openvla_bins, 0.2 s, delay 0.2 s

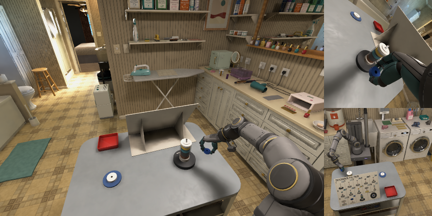R 224 210 714, 0 86 52, -83 -29 48, 24, tips 13 21 104, 17 58 105, 3 57 104. Base. Camera 1537, 0 -86 -51

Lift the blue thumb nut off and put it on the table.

138 142 131 128 153 143 27 128 128 128 128 128 128 128 128 128 128 128 128
